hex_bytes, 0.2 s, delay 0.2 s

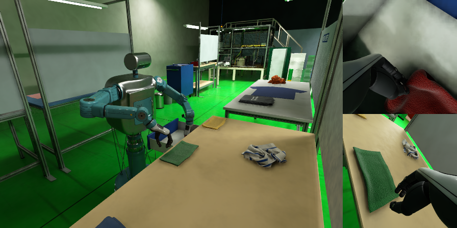R -60 522 930, 0 100 0, 100 0 -2, 23, tips 15 27 124, 21 66 125, 4 66 125. L 139 742 1464, 33 81 48, 46 -58 67, 3, tips 14 -30 125, 21 -48 125, 4 -48 124. Base. Camera 1435, -1 34 94, 100 3 0

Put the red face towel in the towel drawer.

800800800800800800C228008008008008008008008008007F57D27F7800800800FFC800800800800800800800800800800800800
